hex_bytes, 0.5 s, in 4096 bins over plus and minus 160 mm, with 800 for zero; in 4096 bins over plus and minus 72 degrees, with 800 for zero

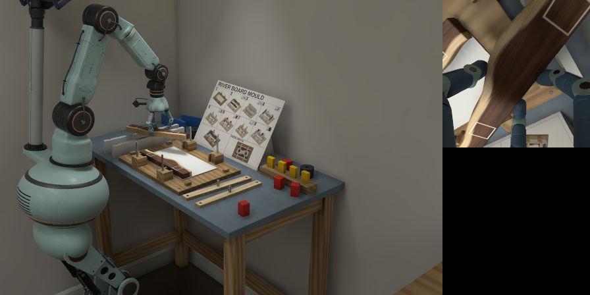R -272 826 2257, -2 100 -1, 46 2 89, 55, tips 0 -44 147, 24 20 145, -24 19 145. Base. Camera 931, 0 37 93, 100 0 0

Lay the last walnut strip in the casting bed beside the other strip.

1B07448D8810817A1DA8680077B81E8DA84E84972884E847800800800
